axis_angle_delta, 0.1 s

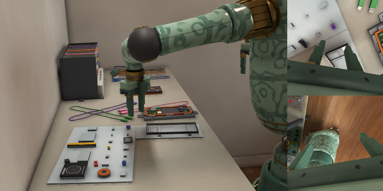R 379 -254 890, -1 0 -100, 0 -100 0, 110. L 431 378 841, 1 0 -100, 15 -99 0, 46. Base. Camera -504 1121 1285, 73 -61 -31, -65 -76 -3

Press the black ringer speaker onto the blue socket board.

right position: 0.0 0.0 0.0
left position: -1.8 2.8 -0.2; rotation: 0.02 0.03 -1.00 9.5
base: 0.0 0.0 0.0
